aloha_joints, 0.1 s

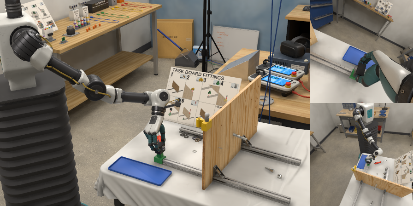R joints 42 0 32 -31 -99 152, 492 -350 836, 12 -21 -97, -82 -57 2, 35, tips 15 22 124, 24 72 125, 6 73 125, -10 43 56, -22 42 51. Torso joints 438. Base. Camera -103 -1890 1853, 32 84 -44, 93 -37 -3
[0.734, 0.004, 0.551, -0.544, -1.735, 2.653, 0.37, 0.015, 0.022, 0.124, 0.024, 0.072, 0.125, 0.006, 0.073, 0.125, -0.010, 0.043, 0.056, -0.022, 0.042, 0.051, 0.438, 0.000, 0.000, 0.000]

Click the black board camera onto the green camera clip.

[0.741, 0.004, 0.529, -0.540, -1.722, 2.658, 0.22, 0.019, 0.064, 0.107, 0.021, 0.050, 0.119, 0.005, 0.052, 0.117, -0.010, 0.044, 0.055, -0.021, 0.041, 0.052, 0.438, 0.000, 0.000, 0.000]
